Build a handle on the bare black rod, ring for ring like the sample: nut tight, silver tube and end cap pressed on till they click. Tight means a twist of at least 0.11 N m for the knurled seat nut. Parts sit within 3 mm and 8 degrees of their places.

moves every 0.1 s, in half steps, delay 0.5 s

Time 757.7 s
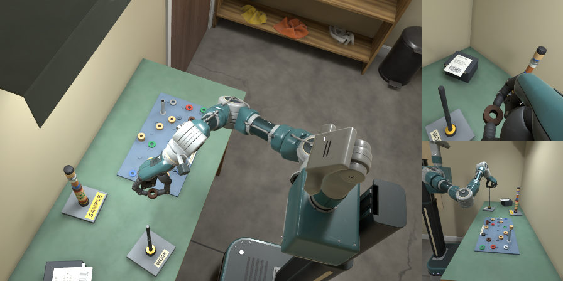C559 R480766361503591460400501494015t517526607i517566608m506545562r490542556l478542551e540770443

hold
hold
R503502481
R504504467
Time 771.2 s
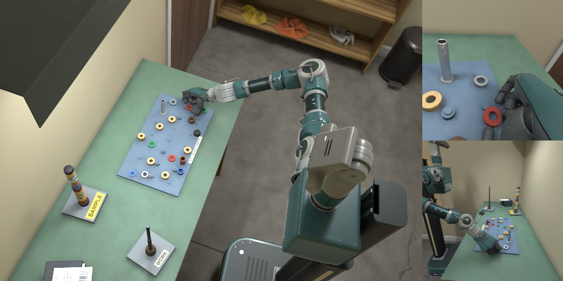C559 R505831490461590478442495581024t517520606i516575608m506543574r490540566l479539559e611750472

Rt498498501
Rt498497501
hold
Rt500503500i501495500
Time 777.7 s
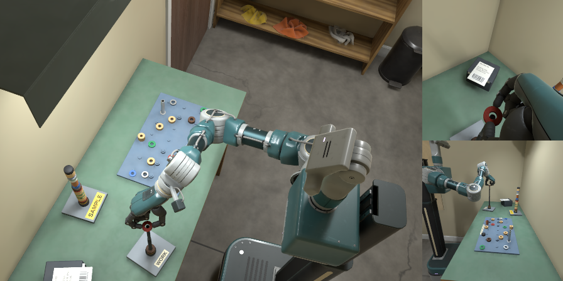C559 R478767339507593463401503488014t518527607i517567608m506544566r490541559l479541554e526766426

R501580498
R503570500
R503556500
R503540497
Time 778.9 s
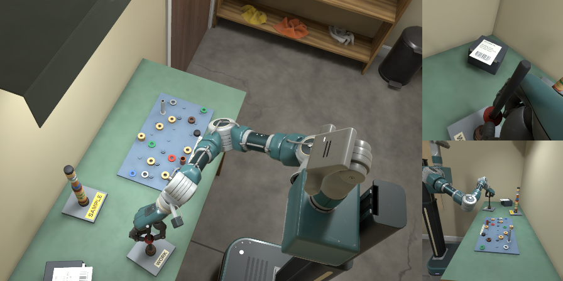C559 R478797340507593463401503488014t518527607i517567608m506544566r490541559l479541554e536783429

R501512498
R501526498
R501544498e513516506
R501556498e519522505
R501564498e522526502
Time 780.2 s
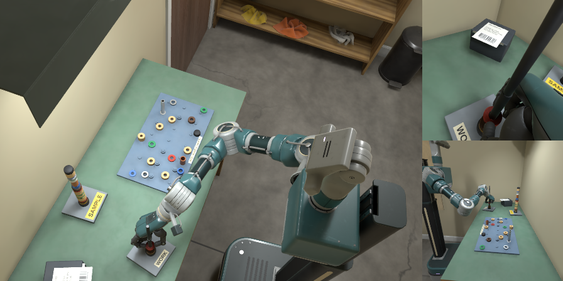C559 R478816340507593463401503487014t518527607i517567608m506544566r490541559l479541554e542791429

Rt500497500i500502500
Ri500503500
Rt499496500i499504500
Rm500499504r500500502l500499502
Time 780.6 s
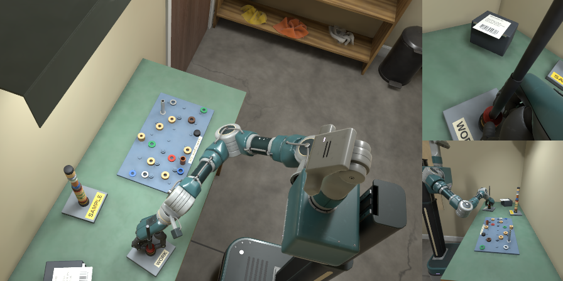C559 R478821340507593463401503487014t518527607i517567608m506544566r490541559l479541554e544793429

Rt499498500m500499505r500498503l500498503
Rm500500505r500498503
Rm500500504r500499503l501499503
hold
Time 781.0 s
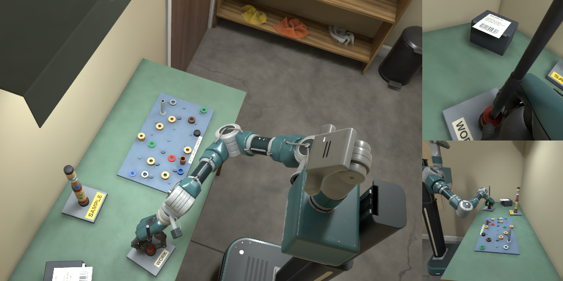C559 R478822340507593463401503487018t518524607i517569608m506544566r490541559l479541554e544793429

Rm500500502r500500502
Rr500500502l500500501
hold
R500500500r500501501
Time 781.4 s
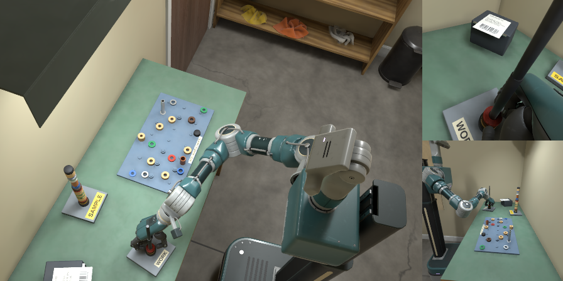C559 R478821340507593463401503487022t517521607i517572608m506544571r490540562l478539556e544793429

R499494510
R498486527t500498500i500502499
R497480547
R496482564500504500500
R505486585499510502500i500501500
R516492597499516502500e557482569
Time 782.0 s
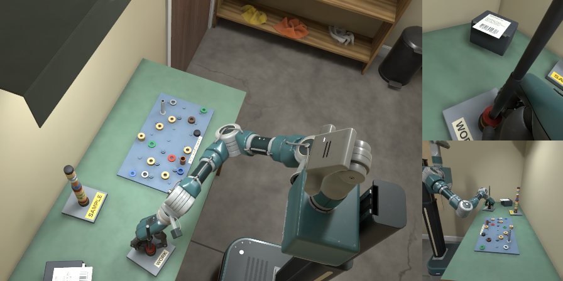C559 R478821340507593463401503487022t517521606i517572608m506544574r490540566l479539559e544793429

R521496606499520502500
R522498607499522502500
R522498607499522502500
R522498607499522502500
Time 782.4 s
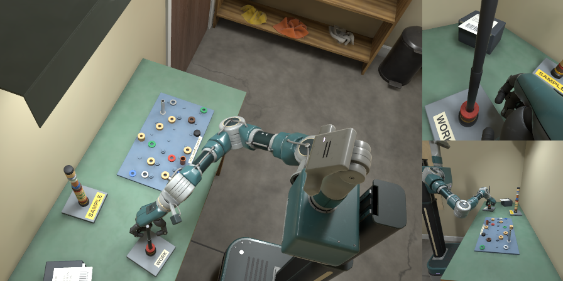C559 R477818351506593463401502489025t517519607i516574607m506544574r490540566l479539559e547790436

R522502607498522499500
R522506605497522500500e575460550
R521518596499520502500
R518530585499518502500
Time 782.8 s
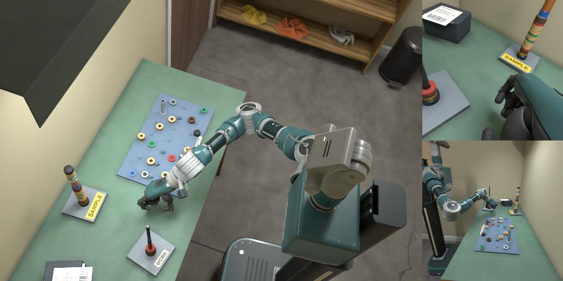C559 R481817374499592461400501504025t517519606i516574607m506544574r490540566l479539559e561787450

R514532561500514500500
R509526539500510500500
R504514517
R502504504
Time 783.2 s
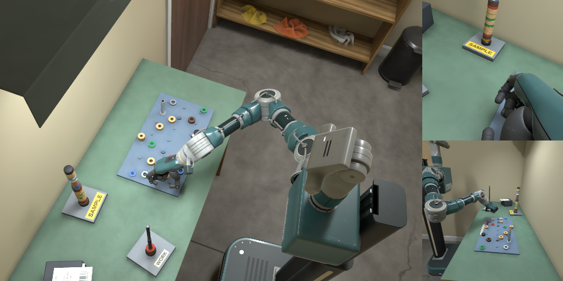C559 R486818397492592461402500520025t517519606i516574607m506544574r490540566l479539559e577780461

hold
hold
R496506499
R490514502500502500500
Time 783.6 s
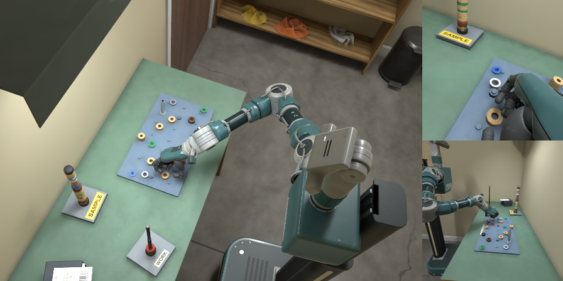C559 R488824409489591461404500529025t517519606i516574607m506544574r490540566l479539559e587777465

R486520504
R489522504t500502500i500497500
R494520501t501508500i501492500
R500518500t500506500i500499500
Rt500502499i500498499m500500499r500500499l500501500
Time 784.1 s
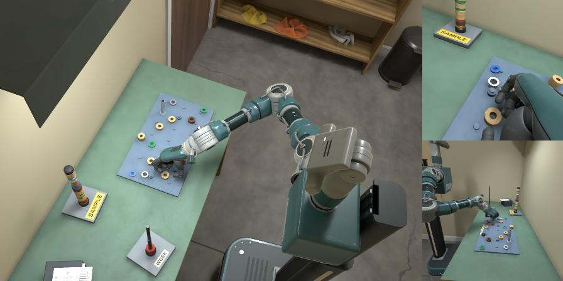C559 R487825409488591461404500529025t517519606i516574607m506544574r490540566l479539559e588777465

Rt499499500i500496500m500500501r499500500
Rt500501500i500496500m500500501l500500501
Rt500503500i500496501r500500501
Rt501500500i500499500
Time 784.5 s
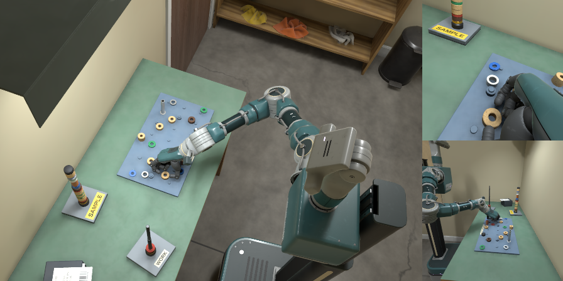C559 R485829410488591461404500530018t517523607i517569607m506544574r490540566l479539559e586779464

Rt500502499i500497499m500500498r500500499l500500499
Rt500504499i501495498m500500497r500500497l501500497
Rt500506498i501494497m500500497
Ri501495498m500500497r500500497l501501497
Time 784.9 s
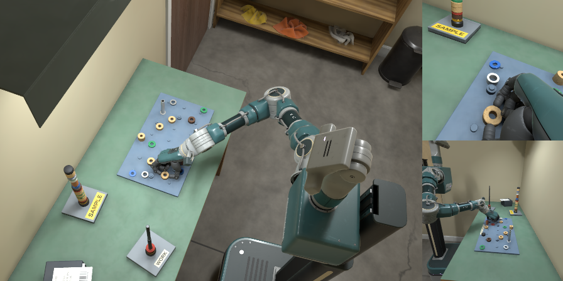C559 R485830410488591461404500530016t517524606i517567607m506544575r490540566l479539559e587780463

R500488497t500506498i501493498m500500497r500500497l501501497
R500474497m500500497
R500454497502496501500m500500497r500500497l500500498
R501440493500492500500
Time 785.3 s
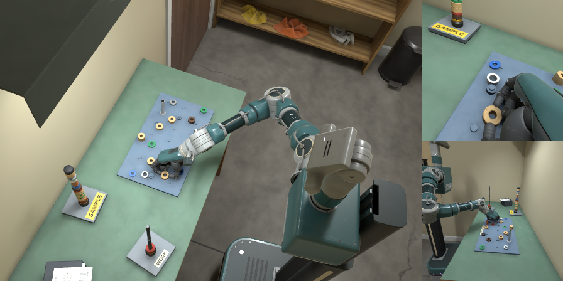C559 R485830410488591461404500530014t517526606i517566607m506544572r490540564l479539558e587780463

R497422472500490500500m500500497r500501497l500500498
R495412446501488498500
R492410428501486498500m500500497r500501498l500501498e445488491
R489412423500484500500
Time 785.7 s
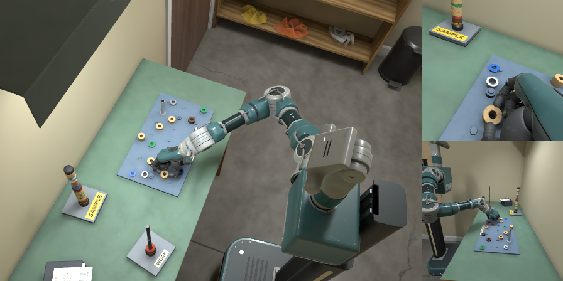C559 R485827410488591461404500529014t517526607i517566608m506544569r490540561l479540555e586779464

R490414421500484500500m500501498r499501498
R492414423500486500500
R493412421500486500500i501493497m500501499r500501499l500501499
R491412420500486500500
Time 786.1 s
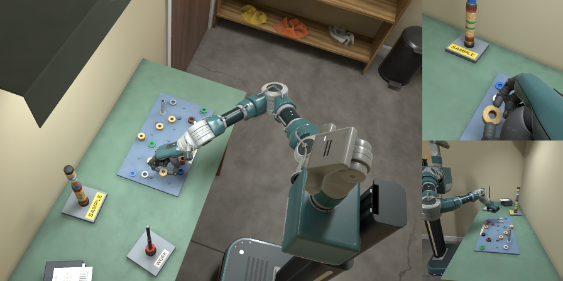C559 R484810403491592461402500522014t517526607i517566608m506544566r490541558l479540553e582775465

R491412420500484500500
R490414419500484500500
R490420416500484500500e421462455
R489428410500486500500
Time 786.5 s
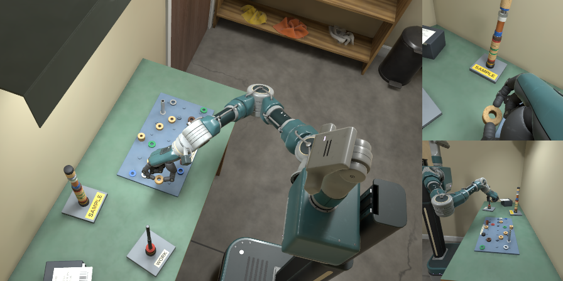C559 R482792387495591460401500511014t517526607i517566608m506545563r490542556l478541551e567774460

R490446406500486500500
R491464404500486500500
R492482423499490502500
R495492446499494502500
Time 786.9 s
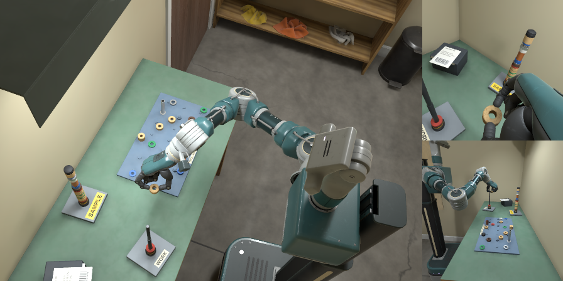C559 R480774371500591460400500500014t517526607i517566608m506545563r490542556l478542551e550769452

R499498473
hold
hold
hold
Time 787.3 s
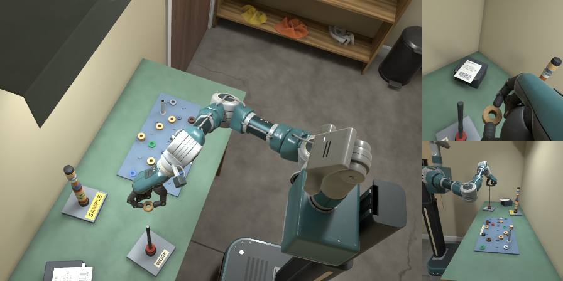C559 R478764352505592460401501490014t517526607i517566608m506545563r490542556l478542551e534762440

R504500483
R506500468
R508504462
R507506467
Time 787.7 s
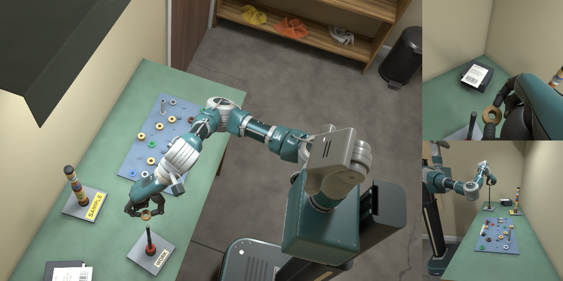C559 R477764347505591460401500488014t517526607i517566608m506545563r490542556l478542551e530761435

R505512478
R502516491
R503524497
R501536498
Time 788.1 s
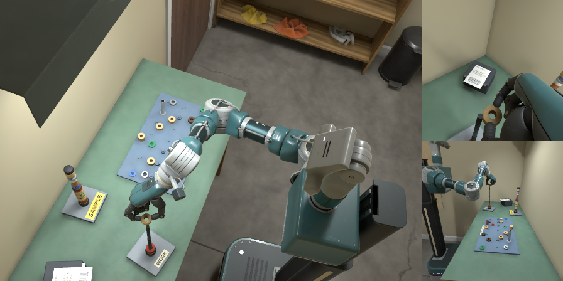C559 R477764343505591459401500488014t517526607i517566608m506545563r490542556l478542551e529761433

R501548498
R501562498
R503574497
R503580497e524538512
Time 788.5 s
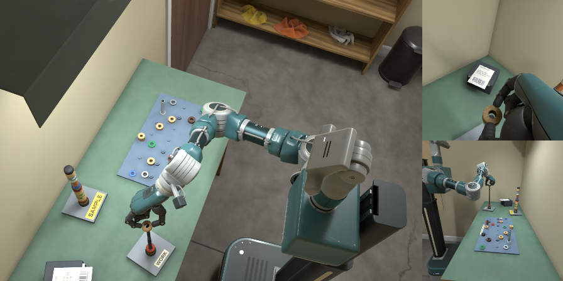C559 R478767340505591460401500488014t517526607i517566608m506545563r490542556l478542551e527763430

R501574498
R501564498
R503550497
R501538498
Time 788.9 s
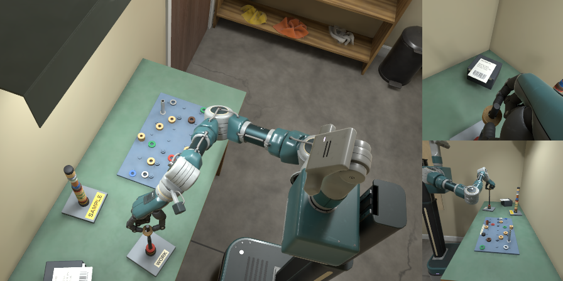C559 R478778340505591460401500488014t517526607i517566608m506545563r490542556l478542551e530769431

R501540498
R501556498
R500564497
R501568498
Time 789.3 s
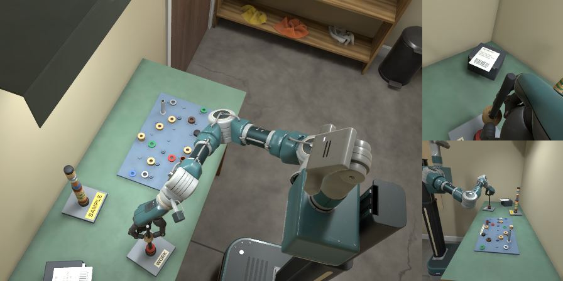C559 R478793340505591460401500488014t517526607i517566608m506545563r490542556l478542551e535776433

R501570498
R501562498
R501546498
R501530498t500504498i501495498
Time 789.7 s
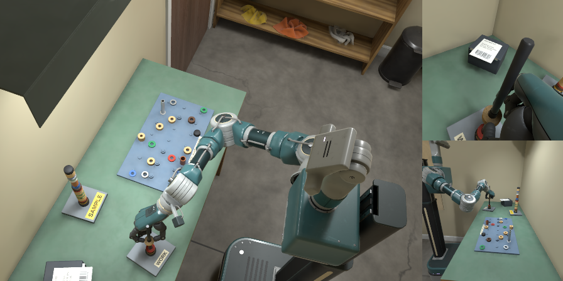C559 R478803340505591460401500488014t517526607i517566608m506545563r490542556l478542551e538781433

R501514498t500501499i500498499
Rt500499500i500501500
Rt500498500
Rt500498500i500502500
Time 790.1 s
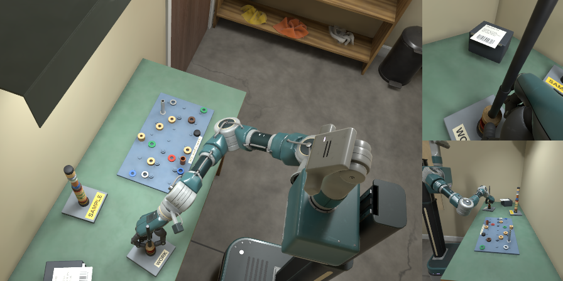C559 R478816340505591460401500488014t517526607i517566608m506545563r490542556l478542551e542788432

Rt499497500i499503500
Rt499496500i499504500
Ri499504500m500499502r500499501l500499501
Rt500499500i500502500m500499505r500497503
Rm500498507r500499506l501498505
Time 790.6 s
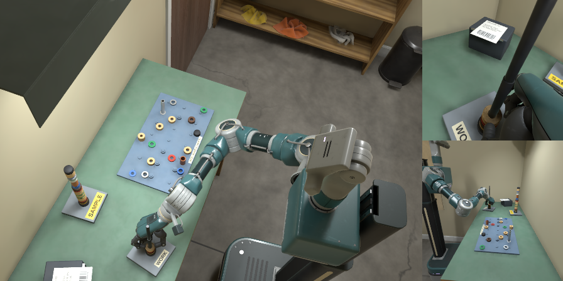C559 R478819340505591460401500489017t517525607i517567608m506545563r490542556l478542551e544790432

Rm500499507r500499505l501499504
Rm500500506
Rr500500502l500500502
Rr500500502
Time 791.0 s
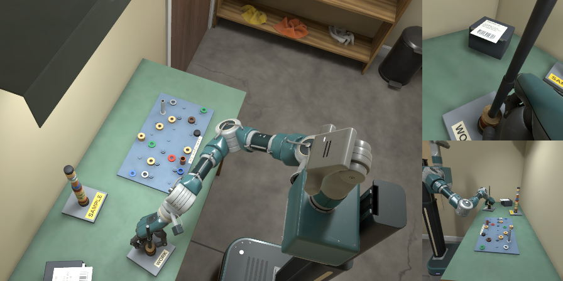C559 R478819340505591460401500489023t516521607i517572608m506544564r490542557l478541551e544790432

Rm500500501r500500502l500500502
Rr500500502l500500502
R499494510r500500502e500488513
R498488524t500498500i499502500l500500502
